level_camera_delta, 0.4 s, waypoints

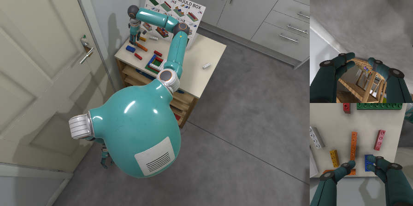R -111 984 908, -1 100 -1, -45 -1 -89, 27, tips 0 -23 146, 12 22 147, -12 21 147. L -354 1594 133, 6 66 -75, 78 43 44, 30, tips 0 24 146, 12 -23 147, -12 -23 147. Base. Camera 1828, 2 91 40, 100 -2 0

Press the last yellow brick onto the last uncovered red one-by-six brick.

R535529588501500500500t500501499i500500500m500500500 L500500500500500500499t500500499i500500500m500500500 B500500500
